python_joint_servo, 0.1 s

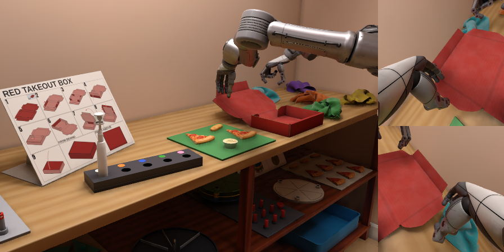R joints 66 77 -71 115 58 -50 51, 681 -303 1018, 5 2 -100, 96 26 5, 32, tips 14 17 124, 16 84 125, 7 47 81, -11 44 72. L joints 95 43 -99 92 73 -33 43, 752 10 1016, 4 -4 -100, -76 65 -5, 51, tips 13 -17 134, 25 -84 136, 6 -84 135, -11 -85 131. Torso joints 728. Base. Camera -83 1408 1360, 57 -76 -30, -80 -60 0
right.servo_j([1.151, 1.338, -1.232, 2.015, 1.008, -0.879, 0.899])
right.gripper.move(0.032)
right.move_thumb(0.014, 0.017, 0.124)
right.move_index(0.016, 0.084, 0.125)
right.move_middle(0.007, 0.047, 0.081)
right.move_ring(-0.011, 0.044, 0.072)
left.servo_j([1.665, 0.742, -1.720, 1.614, 1.282, -0.585, 0.752])
left.gripper.move(0.051)
left.move_thumb(0.013, -0.017, 0.134)
left.move_index(0.025, -0.084, 0.136)
left.move_middle(0.006, -0.084, 0.135)
left.move_ring(-0.011, -0.085, 0.131)
torso.move(0.728)
base.move(0.000, 0.000, 0.000)

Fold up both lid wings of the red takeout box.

right.move_thumb(0.015, 0.017, 0.123)
right.move_middle(0.007, 0.047, 0.080)
left.servo_j([1.665, 0.742, -1.720, 1.613, 1.284, -0.585, 0.751])
left.move_index(0.025, -0.085, 0.136)
left.move_middle(0.006, -0.083, 0.135)
